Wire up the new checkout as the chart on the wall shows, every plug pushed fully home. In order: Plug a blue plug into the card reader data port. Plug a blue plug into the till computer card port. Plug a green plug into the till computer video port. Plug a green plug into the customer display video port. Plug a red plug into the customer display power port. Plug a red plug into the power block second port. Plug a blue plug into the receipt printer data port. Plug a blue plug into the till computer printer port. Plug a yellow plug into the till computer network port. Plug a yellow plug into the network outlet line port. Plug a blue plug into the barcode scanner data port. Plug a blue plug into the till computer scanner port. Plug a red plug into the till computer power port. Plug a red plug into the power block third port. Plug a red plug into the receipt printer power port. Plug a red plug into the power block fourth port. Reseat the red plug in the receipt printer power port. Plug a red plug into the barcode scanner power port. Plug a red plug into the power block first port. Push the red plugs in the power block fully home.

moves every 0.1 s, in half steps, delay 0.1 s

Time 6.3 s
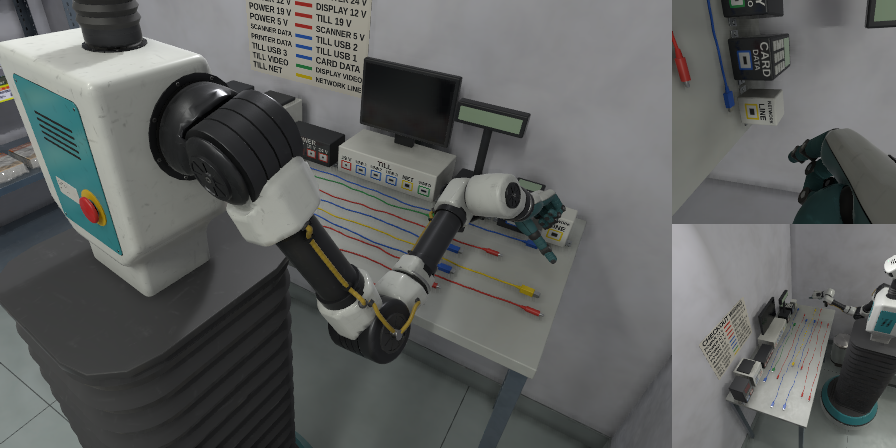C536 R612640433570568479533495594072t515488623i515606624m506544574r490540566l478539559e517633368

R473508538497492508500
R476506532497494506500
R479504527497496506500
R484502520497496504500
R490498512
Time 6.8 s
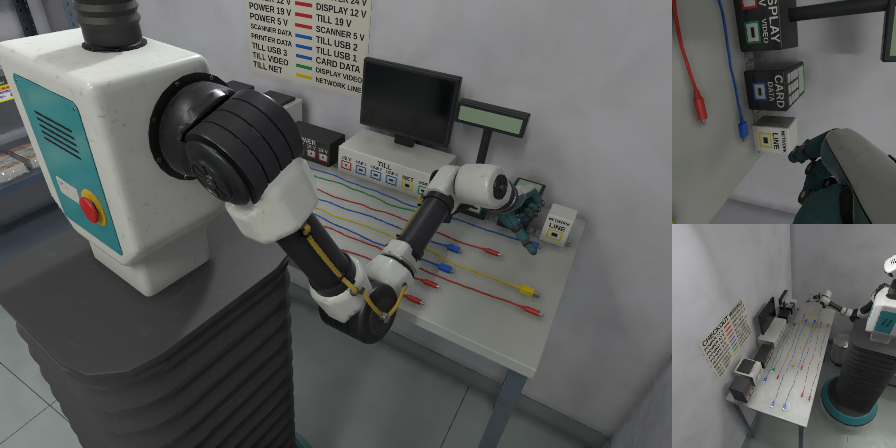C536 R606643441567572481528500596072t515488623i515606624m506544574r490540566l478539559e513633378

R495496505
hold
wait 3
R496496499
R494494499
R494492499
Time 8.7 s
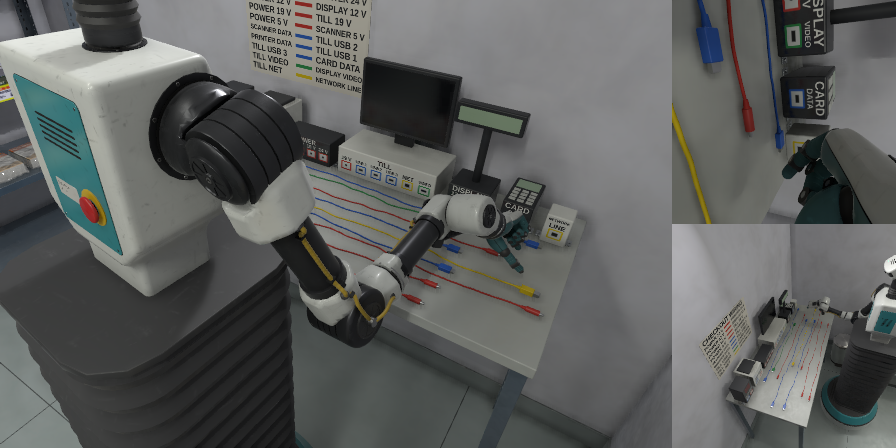C536 R605660442566572481527500596039t515509624i515583625m506544574r490540566l478539559e509635378

Rt500510500i500490500
Rt500509500i500495500
Rt500501500i500496500
Rt501512497i502485496m500500498r500501498l501501498
Rt500504499i500495499m500501500r500500499l501500500
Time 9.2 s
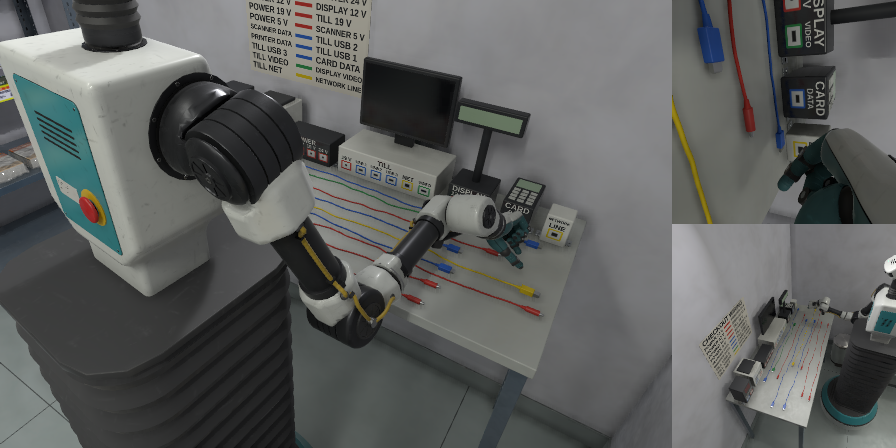C536 R605660442566572481527500596019t515522624i516570625m506543574r490540566l478539559e508635378

Rt500500501i499504501m500500501r500500501 B503498502
Rl500500501 B511493508
B523487515
B532482520
B535480523
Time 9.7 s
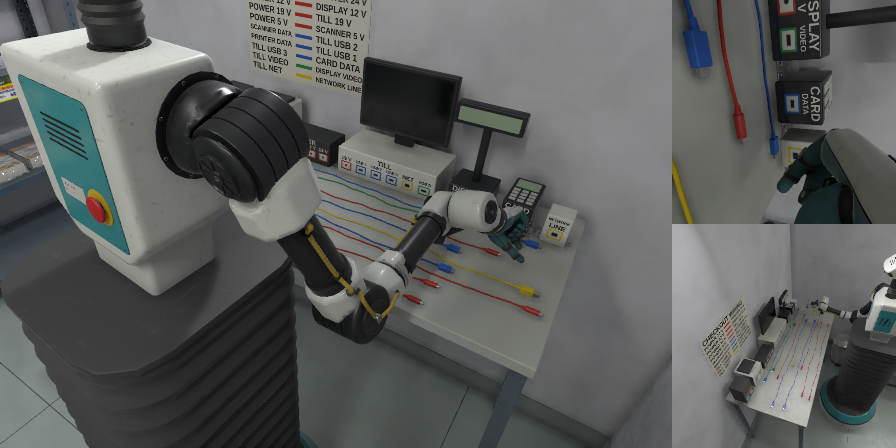C536 R607659447567572483525500597017t515524625i515568625m506543574r490540566l479539559e514635381

B533481522
B526485517
R488490498 B514492509
hold
hold
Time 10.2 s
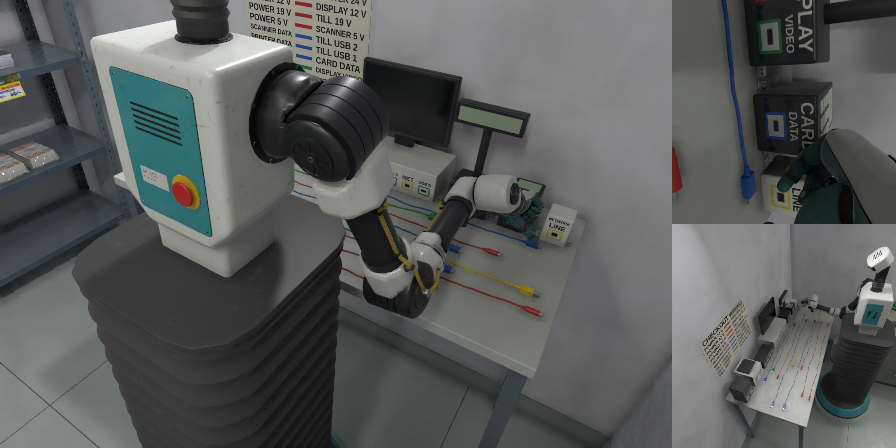C536 R621661466568573487518501598017t515524625i515569625m506543574r490540566l479539559e529636392

hold
hold
hold
hold
hold
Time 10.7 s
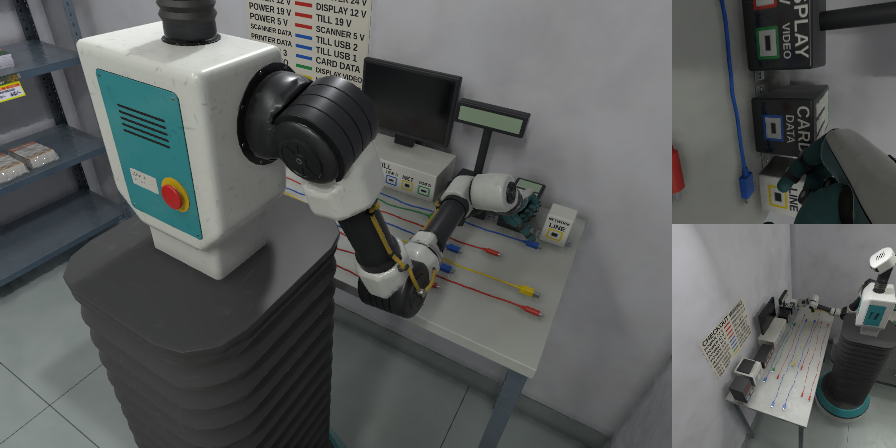C536 R620660466568572487518500598017t515524625i515569625m506543574r490540566l479539559e530635393

hold
R498498500
R514520511
R531540522
R531542522500498498500
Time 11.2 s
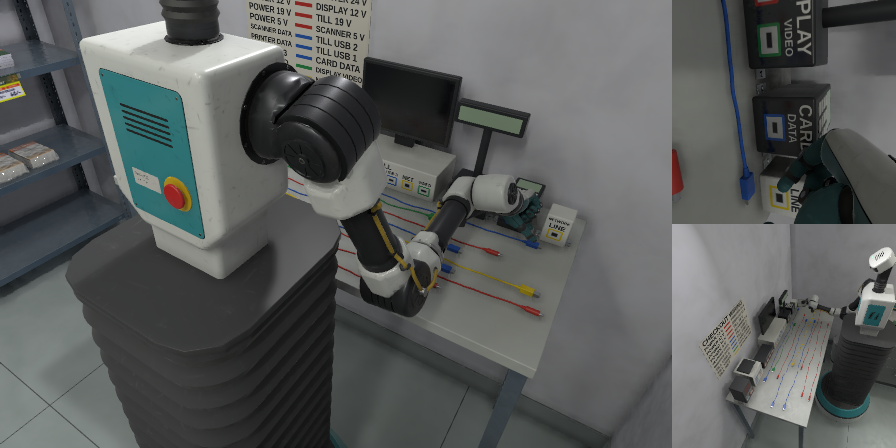C536 R622663467568572487518500598017t515524625i515569625m506543574r490540566l479539559e531634396

R522534514
R511524506
R504518501500502500500
R496510497500514500500
R490504498500528500500
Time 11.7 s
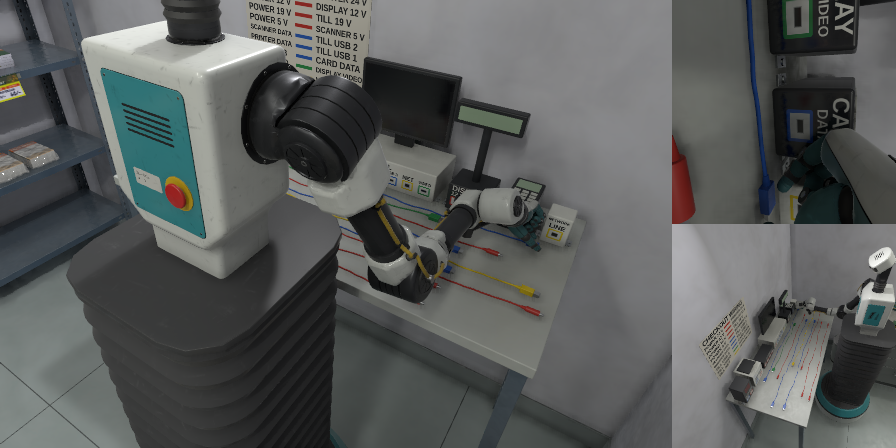C536 R627672469568572486519500598017t515524625i515569625m506543574r490540566l479539559e533632399

R486498500500536500500
R488494500500536498500
R488494500500536498500
R490496498500534498500
R492498499500522500500
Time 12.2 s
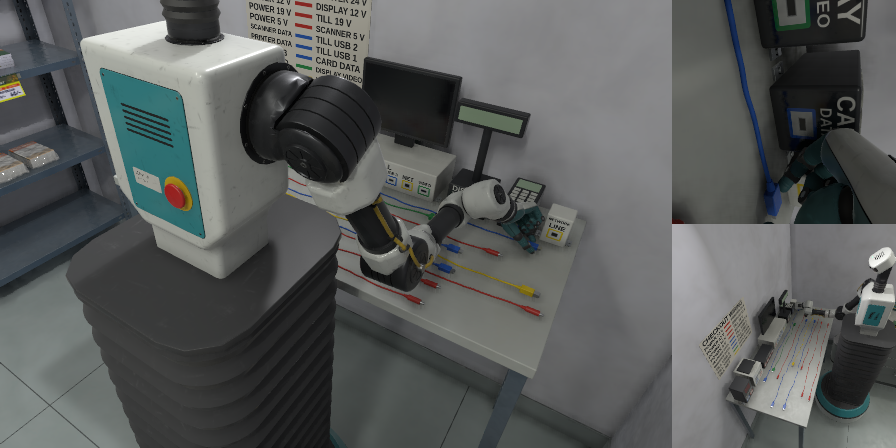C536 R624672469561572467548500588017t515524625i515569625m506543574r490540566l479539559e530631407

R496500499
R496500499
hold
hold
R496498499t500508499i500495500
hold
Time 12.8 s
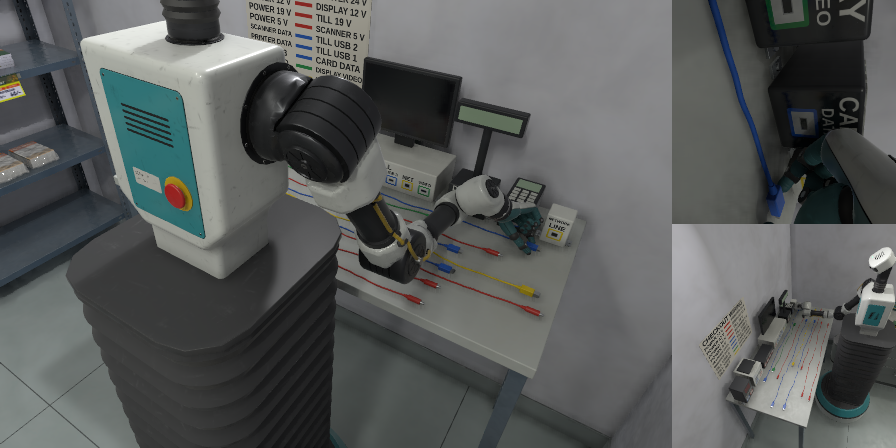C536 R624673468559572463553500585017t515524625i515569625m506543574r490540566l479539559e530630408

Ri500495500
Rt500504500i500495500
Ri500494500
Rt500503501i501494500
Rt500502500i501496499
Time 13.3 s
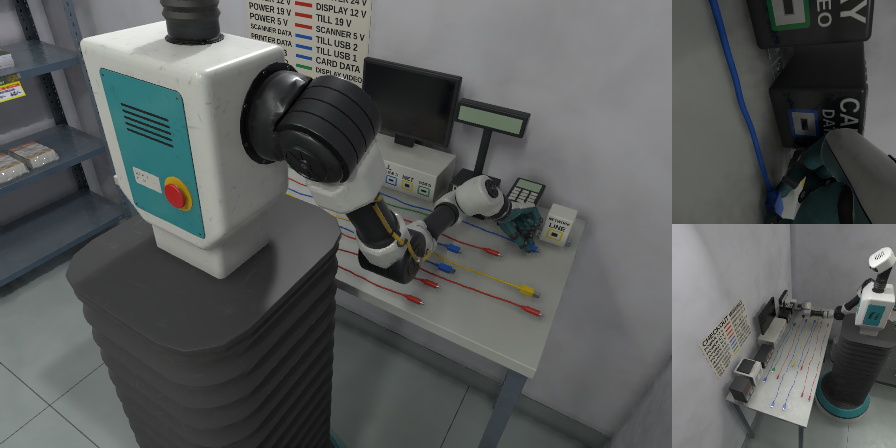C536 R624673468559572463553500585005t515532624i515562626m506543574r490540566l479539559e529630408

Rt501509497i502490496m500500498r500500498l500500499
Rt502515494i503485494m500500497r500500497l500500497
Rt501512496i501489496m500500497r500500497l501500497
Rt501509497i501491497m500500497r500500497
Rt501507498i501493498m500500497r500500497l501501498
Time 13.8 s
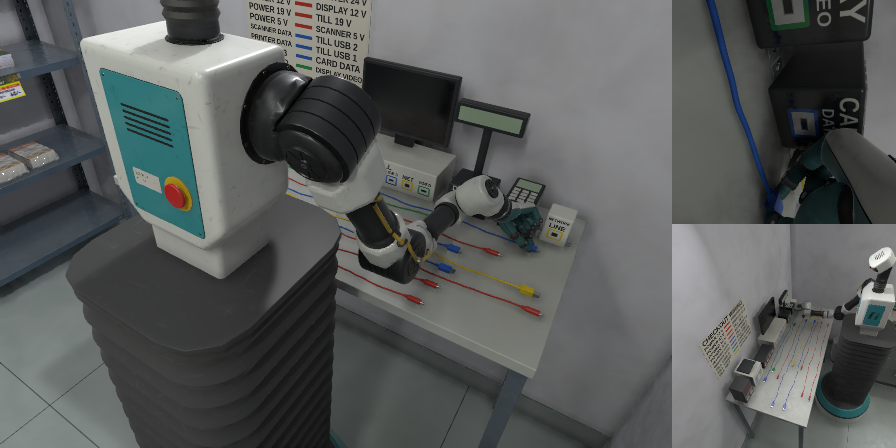C536 R624673468559572463553500585003t515533624i516560625m506544571r490540563l479539557e529630408

Rm500500497r500500497l500500498
Rt501507498i501494498m500500497r500500497l500500498
Rt501509498i501492498m500500497r500500497l500500498
R495486495t501508498i501493498m500500497l500501498
R490466488t501507498m500500497r500501498l500501498
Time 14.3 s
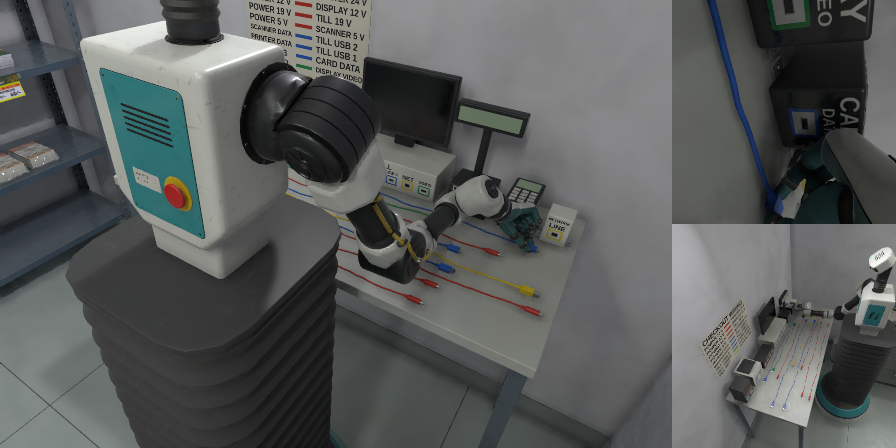C536 R624673468559572463553500585004t515533624i516560625m506544567r491540559l479540554e529630408

R486454485500492498500
R484456487500480500500m500501498r499501499l500501499
R483466491500470500500r499501499
R487476496500466500500
R486484498500464500500
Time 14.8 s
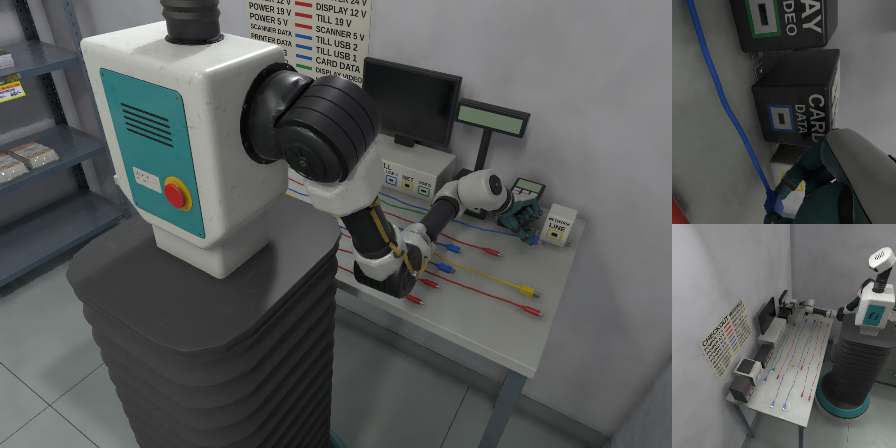C536 R621665466563572471543500591005t515533624i516560625m506545563r490541557l478541551e527634401

R486486500500462500500
R488486498500462500500
R488484498502462500500t501508498r500501500
R488486498502462500500t501510497i501491497
R488486500500462500500t502512496i502489496r500501499
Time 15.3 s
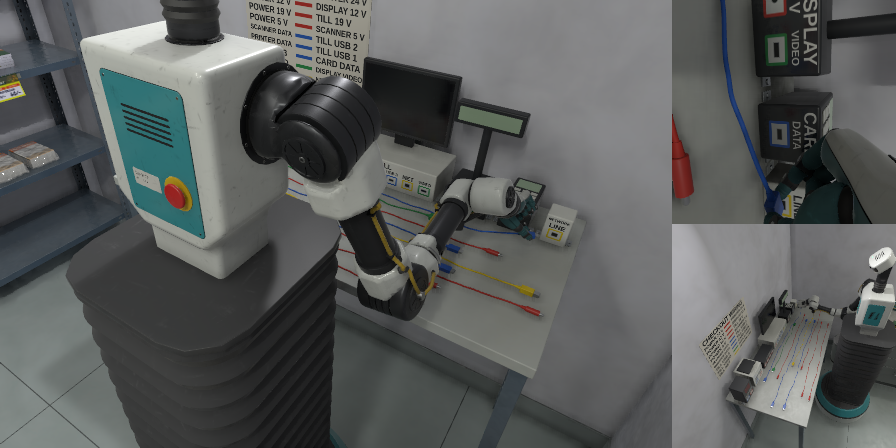C536 R618661467569572495507499600005t515533624i516560625m506545563r490542557l478541551e530636388

R488486498500462502500t502513496i502488496r500501499
R488486498500462502500t502515495i502486495
R488488498500462502500t502516495i502485495
R488488500502462500500m500500499
R488488500502462500500
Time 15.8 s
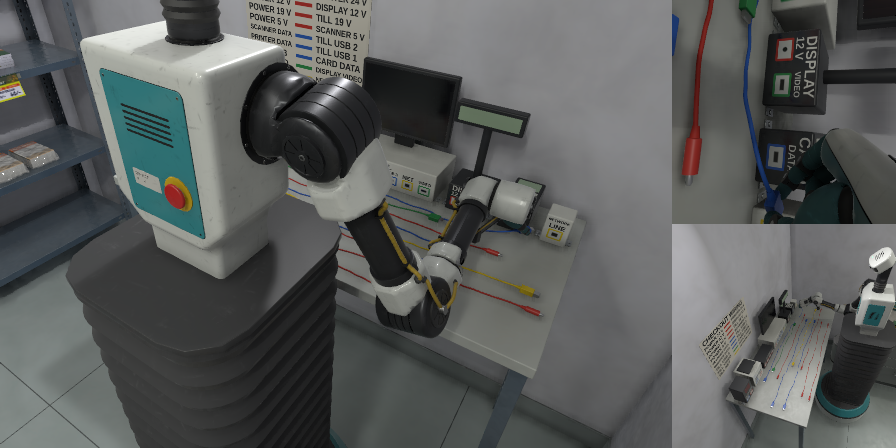C536 R616659467567572516477500597004t516534624i516560625m506545563r490543556l478541551e536634380

R488490500500462502500
R488490500500462502500
R488490500500462502500
R488492500500462502500
R488492500502460500500
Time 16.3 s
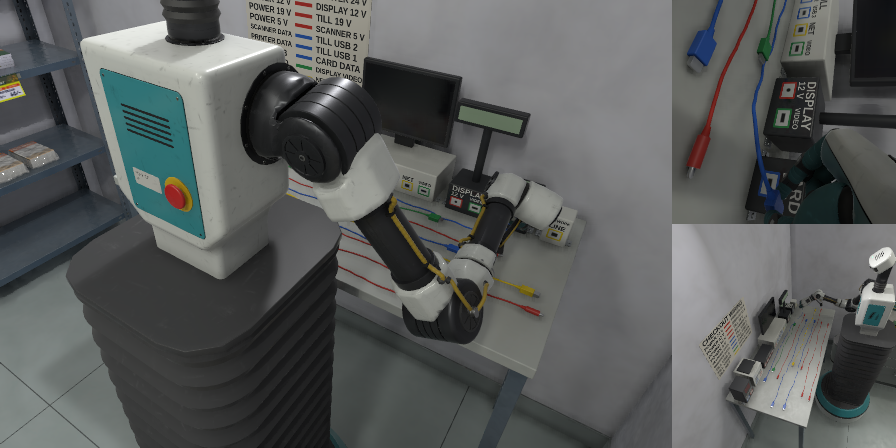C536 R612657468557572539444499583003t516534624i515561625m506545562r490543556l478541551e548627372

R488492500502460500500
R488492500500462502500
R487492502500462502500
R487494502500462502500
R489494502500470500500
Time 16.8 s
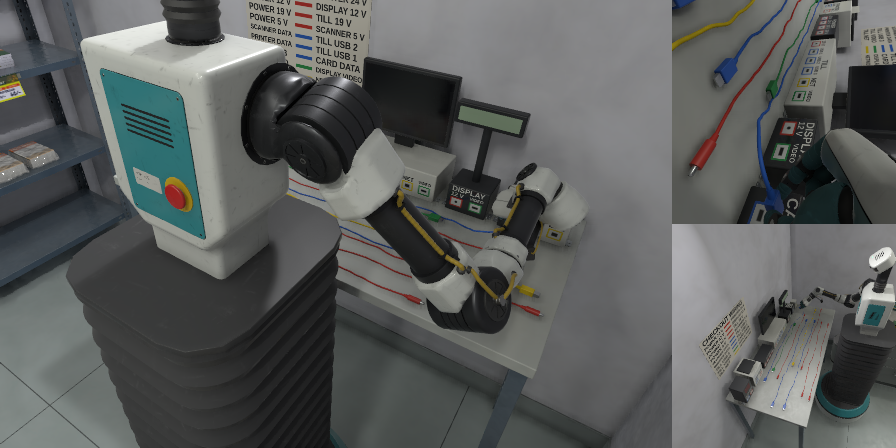C536 R609656469540572557419499559003t516534624i515561625m506545562r490543556l478541551e555622374

R494494501500484500500t500513496
Rt500508497i502490497l500501499
Rt499505498i501493498
Rt500506498m500500501
Rl500499501
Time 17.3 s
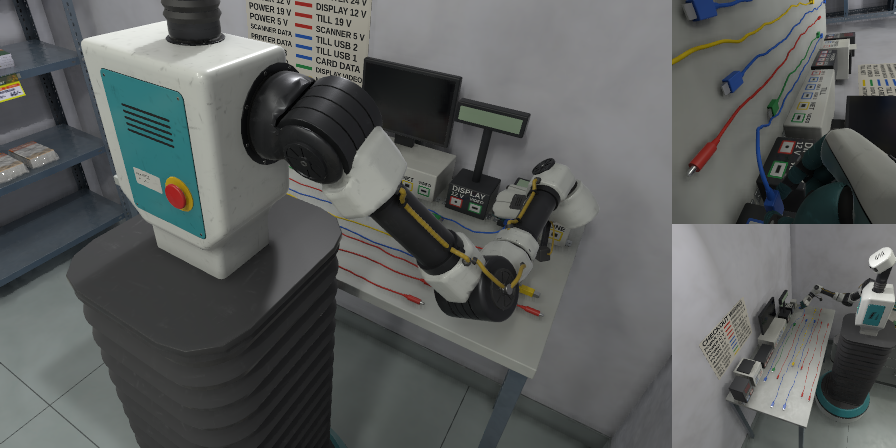C536 R608656469534572561414498550005t515533624i516561625m506545562r490543556l478542550e556621376

hold
hold
hold
R496496499
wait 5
R498484500
R498474500
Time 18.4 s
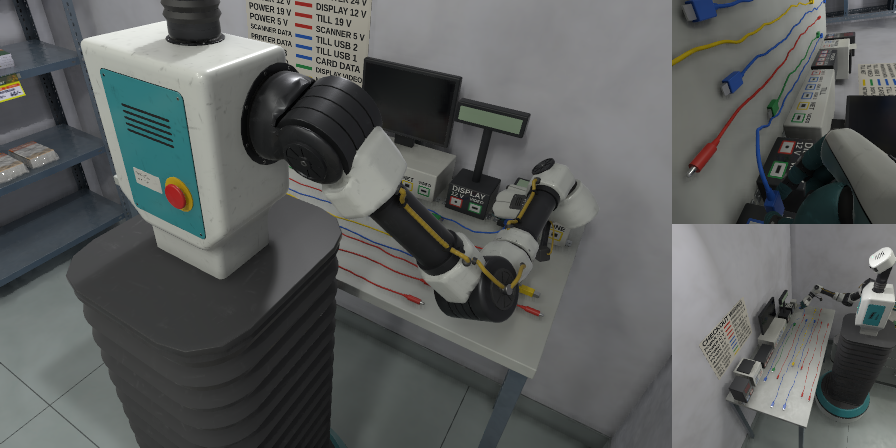C536 R608655469534572560414498550005t515533624i515561625m507545563r490543556l478541551e556620376

R498478500
hold
hold
hold
hold
hold
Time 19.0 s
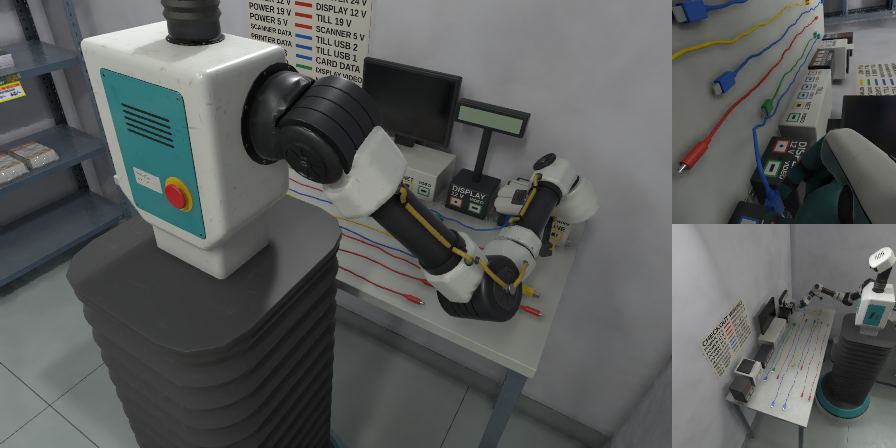C536 R608653469534572560414498550005t515533624i515561625m507545563r490543556l478541551e557620375

hold
hold
hold
hold
hold
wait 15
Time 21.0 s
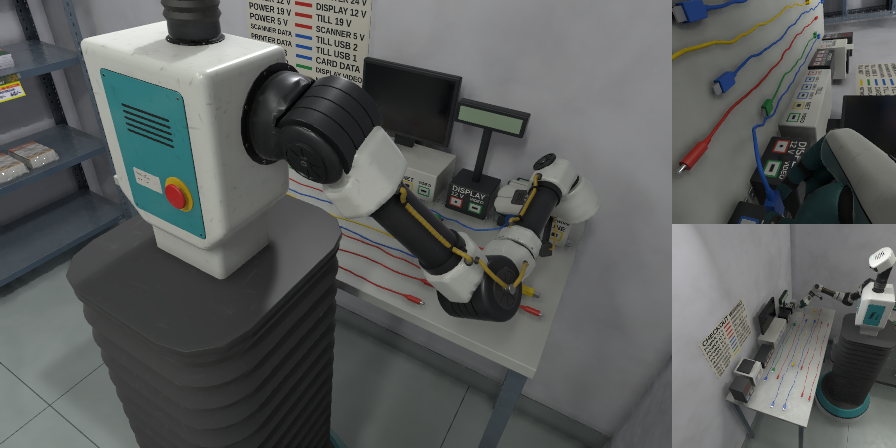C536 R608653469534572560414498550005t515533624i515561625m507545563r490543556l478541551e557620376

hold
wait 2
R498496498 B500500501
R501496492500502500500 B500500504
R505496483 B500500507
R508496475500504500500 B500500511
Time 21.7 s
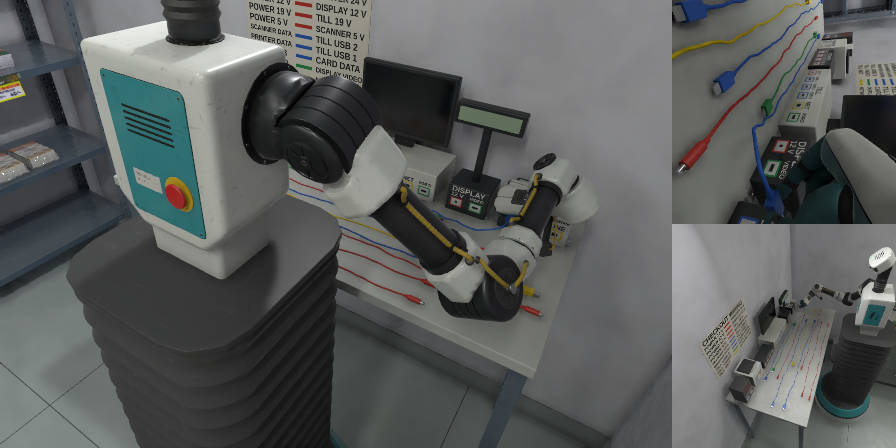C536 R608653469534572561414498550005t515533624i515561625m507545563r490543556l478541551e558619375

R512496468500506500500 B500501514
R515496464500508500500 B500501517
R516496458500508500500 B501501520
R518496456500508500500 B501500522
R520498455500508500500 B500500522
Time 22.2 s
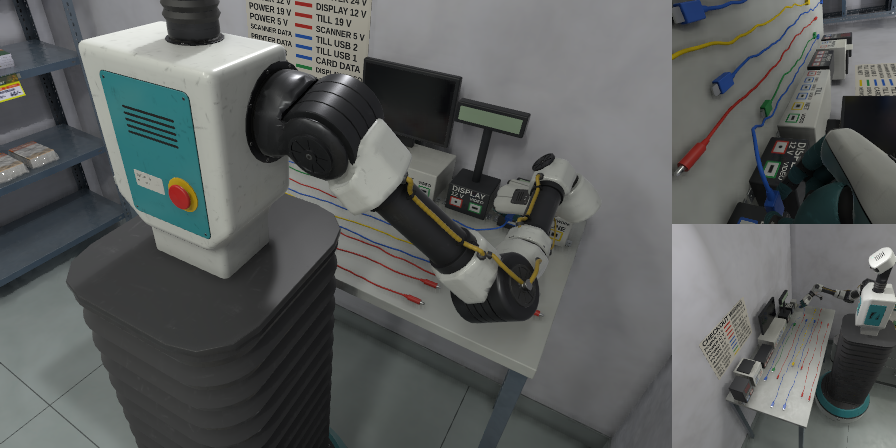C536 R608652470533572560413498550005t515533624i515561625m507545563r490543556l478541551e562615371

R520496455500508500500 B500501522
R518496454500508498500 B500501521
R516496458500508498500 B500501520
R515496462500508500500 B500500518
R514496468500506500500 B500500515
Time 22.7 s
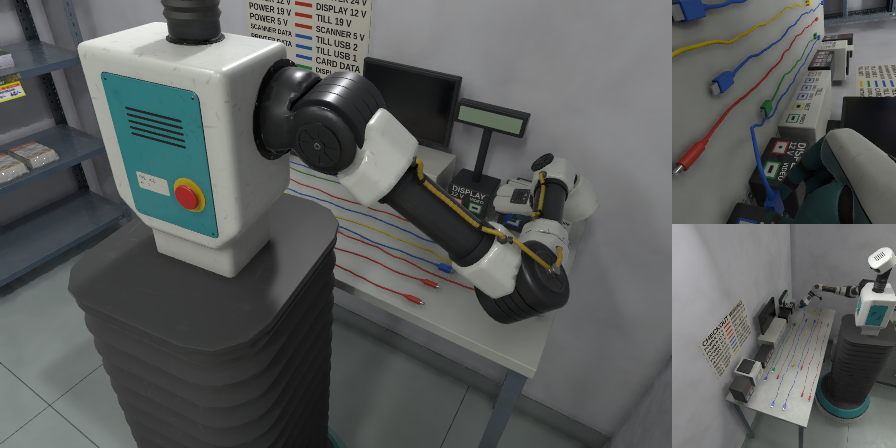C536 R608652470534572561413498550005t515533624i515561625m507545563r490543556l478541551e568608366

R510498475500504500500 B500500512
R505498485 B500501508
R499496492500502500500 B500500504
hold
hold
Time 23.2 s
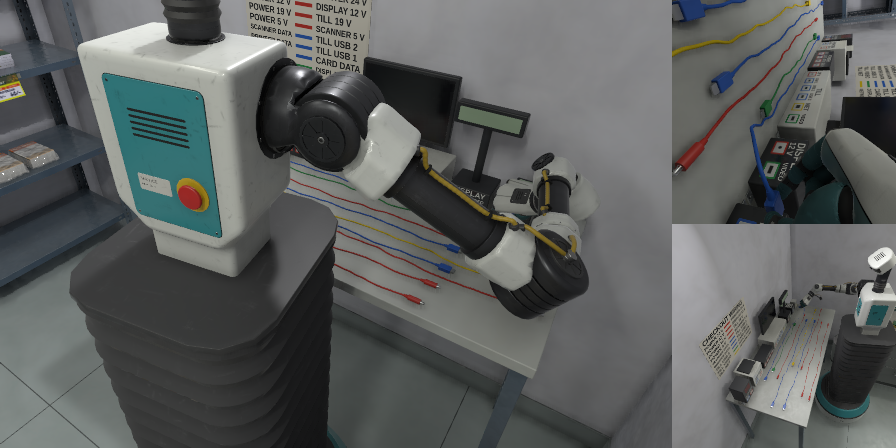C536 R608652470534572561413498550005t515533624i515561625m507545563r490543556l478541551e570604365

hold
hold
hold
R500500502
R510524514498498502500
R521548528495496503500
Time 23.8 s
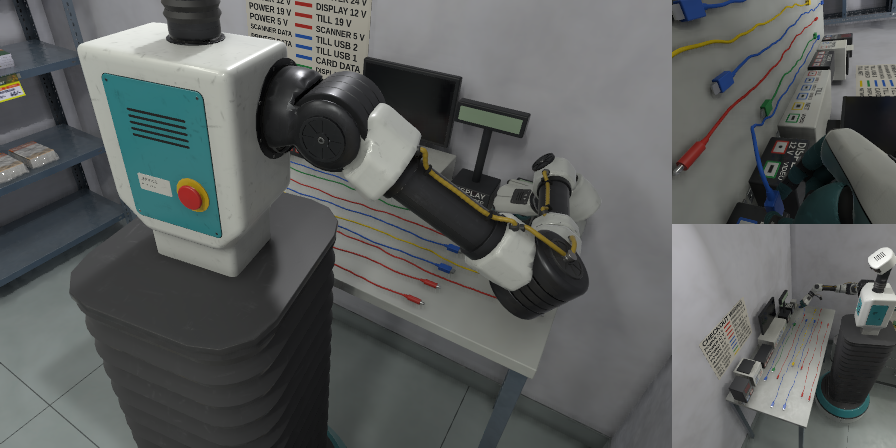C536 R608653470533572561413498550005t515533624i515561625m507545563r490543556l478541551e570604365

R524558537495494505500
R522552536495494503500t500508498i501491498
R515536529t501510497i502490497
R510516522498500500500t501512496i502488496
R506502511t501514496i502486495
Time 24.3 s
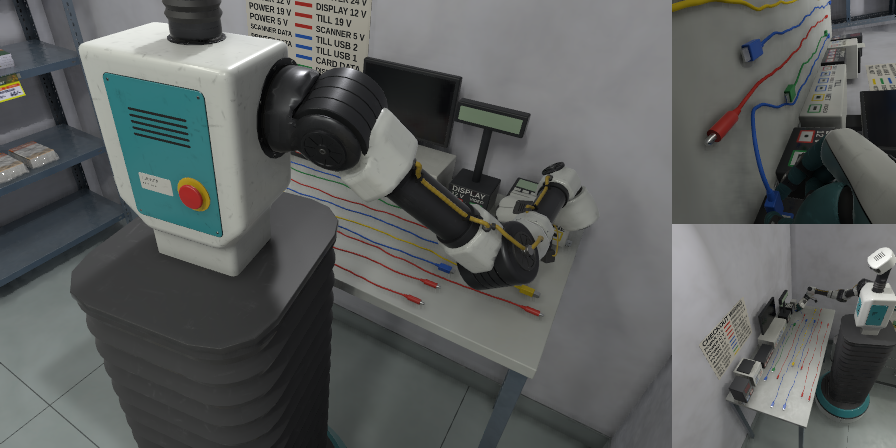C536 R614666479529575560411497546004t515533624i516560625m507545563r490543556l478541551e565614389

Rt501508498i501492498m500500499l501501499
Rt501507498i501494498
Rm500500501l501500500
Rt501507498m500500501
R498496500
R498498502504504501500
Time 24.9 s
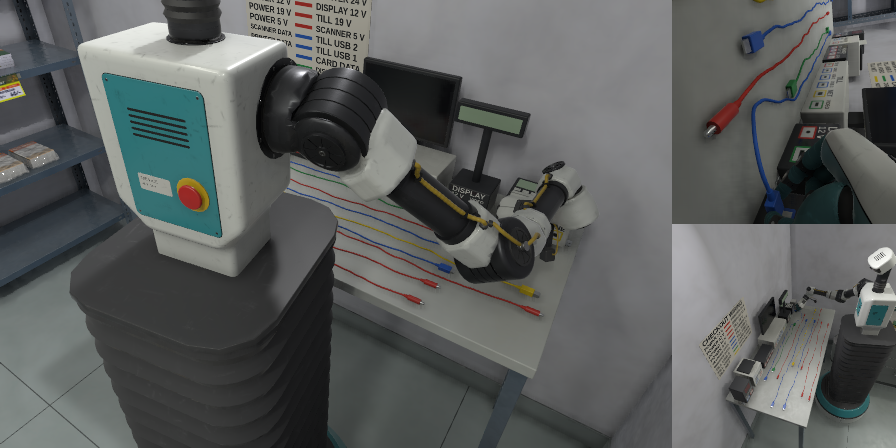C536 R615666479529575559411497546004t515533624i516561625m507545563r490543556l478542551e565614390

R499498504506506501500
R501496504
R501494506
R501496506
hold
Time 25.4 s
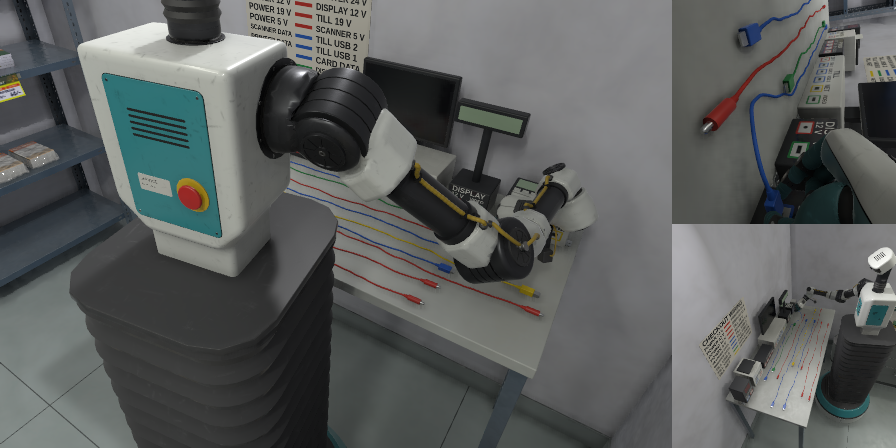C536 R615666481530574560413496549004t516533624i516561625m507545563r490543556l478542551e565614390

R499496504t500508498i501491498
Rt501510497i502490497
Rt501512496i502488496
Rt501513496i502486495m500500499
Rt501518494i502482493
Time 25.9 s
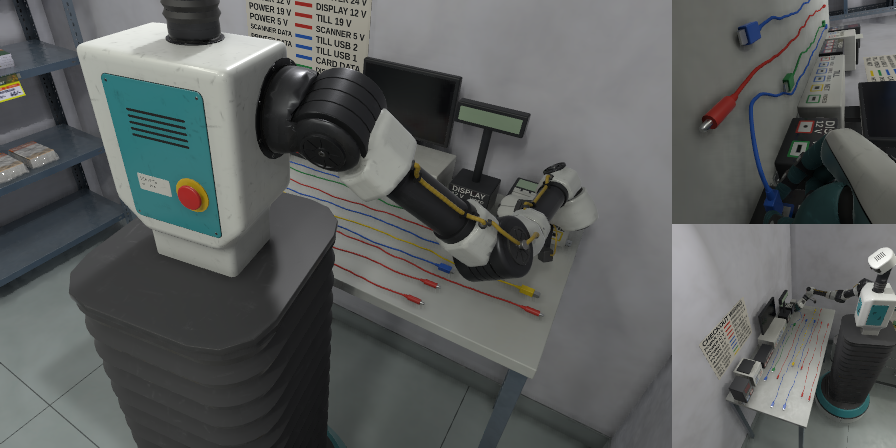C536 R615666481530574560413496549004t516534624i516560625m507545563r490543556l478542551e565614391

R499496504498498498500t503528488i505472487m500500501
R501496506496496497500t503531486i506470485m500500501
R503494509496494497500i506469485
R505492509498494500500m500500499
R505492509
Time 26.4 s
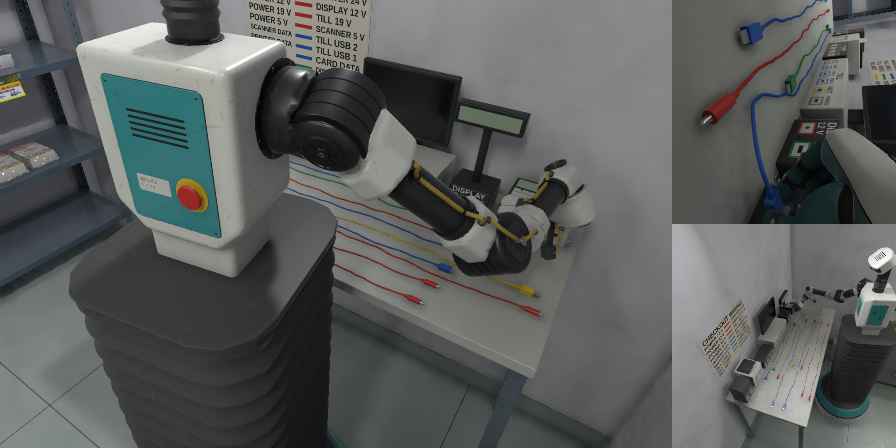C536 R616666481529575560411498546002t516535623i516560625m507545563r490543556l478542551e565614393

R505494509
R505500509
R505506509
hold
hold
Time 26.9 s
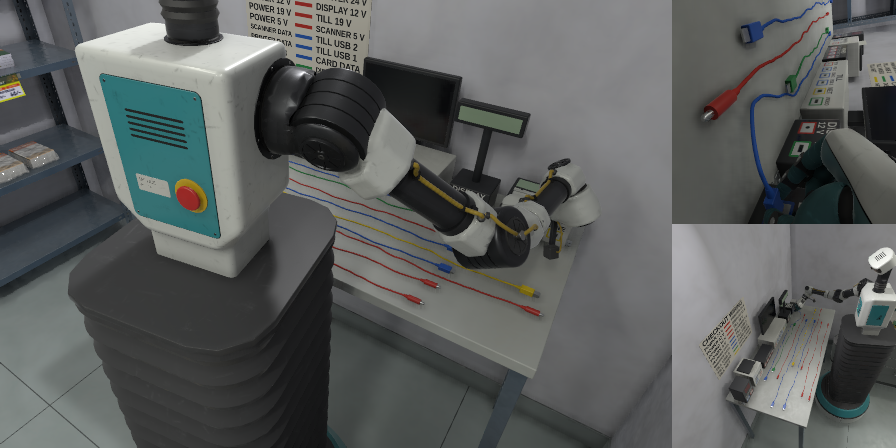C536 R616667481528575560411497545002t517535623i516560625m507545563r490543556l478542551e565613396

R504494511
R504490511
R504488511
R504494511
R504500511
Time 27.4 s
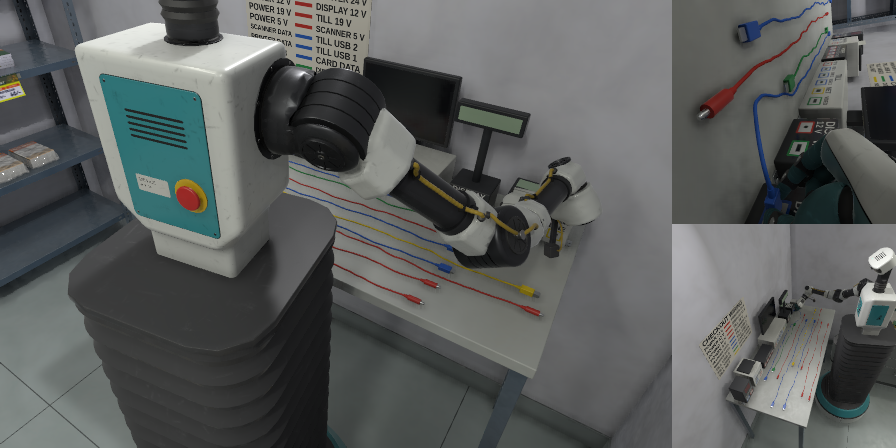C536 R617666482528575560411497545002t517535623i516560625m507545563r490543556l478542551e566612396

R504506511
R506506513
hold
R504496511
R504494511
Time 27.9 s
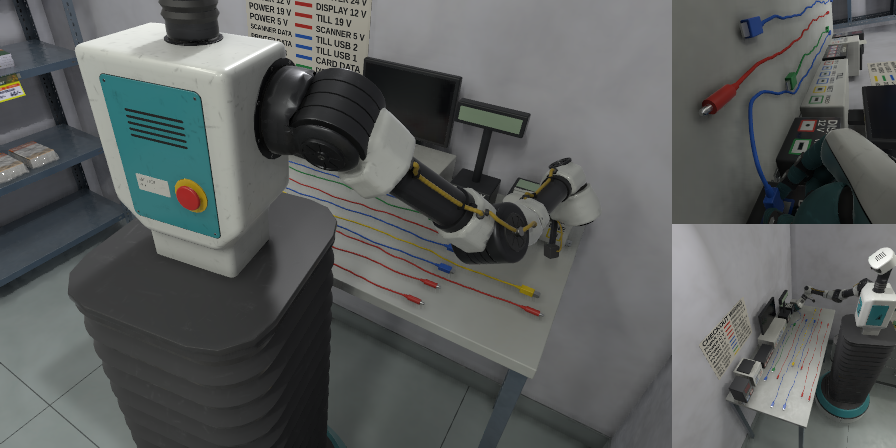C536 R617666482528575560411497545002t517535623i516561625m507545563r490543556l478542551e565612398

hold
hold
hold
R499496504t500529487i506468484
R496496499t500522491i504475489
R496496497t500508497i501491497
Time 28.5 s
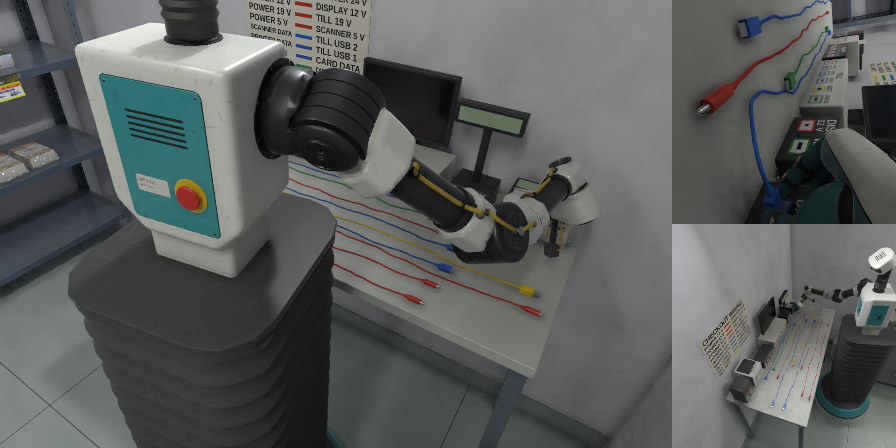C536 R617666482528575560411497545002t517535623i516561625m507545563r490543556l478542551e565612398

R496496499t501499500i501501500
Rt501497500i500503500
Rt501496500i500505500
Rt499494500i499505500m500499505r500498503l500500503
Rt498495501i499503500m500499506r500497504l500499503
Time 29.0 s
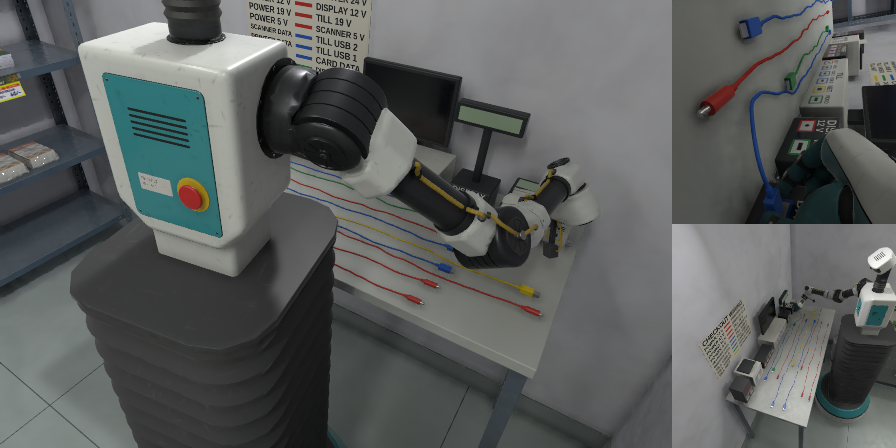C536 R617666482528575560411497545008t518532623i516564625m507545563r490543556l478542551e565613396

Rm500500507r500500505l501498506
Rm500500504r500499503
Rt499500500r500500502l500500503
R496492497m499500502r500500502l500500502
R495476493r500500503
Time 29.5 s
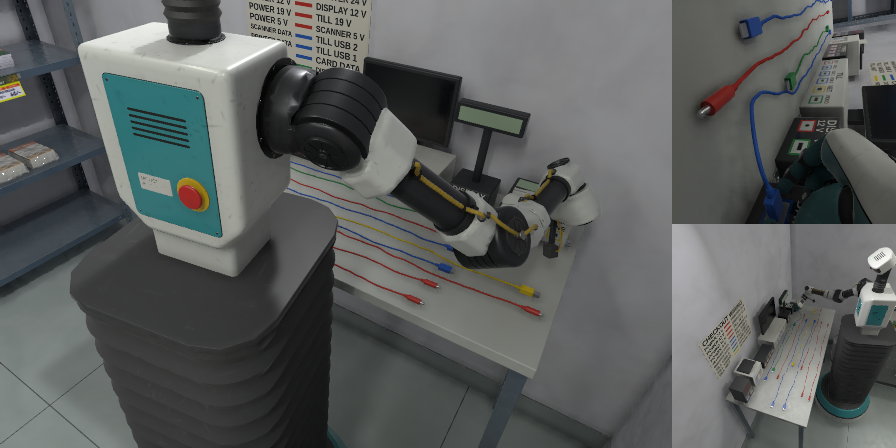C536 R617666482528575560411497545014t515527624i515567626m507544570r490541562l479540558e565613396

R490458488t500498500i500502500m500500502r500500502
R478454484501508506500m500500502r500500502l500499501
R465462482501516514500i500501500m500500502
R459474489500524520500m500500502r500499501
R460486497500528522500
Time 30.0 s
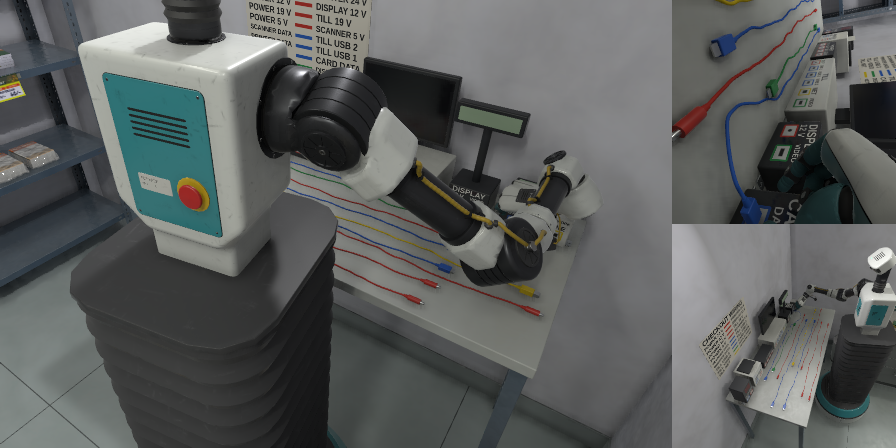C536 R613659479528576558414493550016t515525624i515569626m506543573r490541565l478539559e567613385

R459492501500530524500
R459494503499532526500
R461494503499532526500
R463494504500530524500
R462494506500530524500
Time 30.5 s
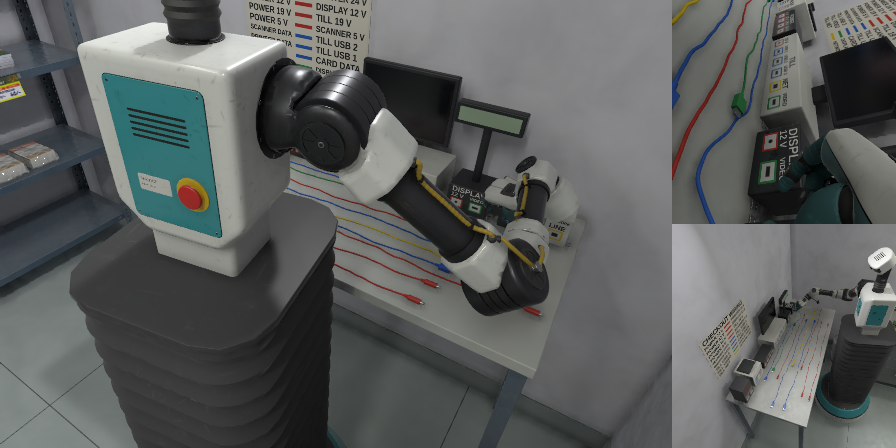C536 R602657479525583550436476573016t515525624i515569626m506543574r490540566l478539560e563615372

R462494508500530524500
R462496509500532524500
R463496512500532524500
R463496514499532526500
R465496514499532526500
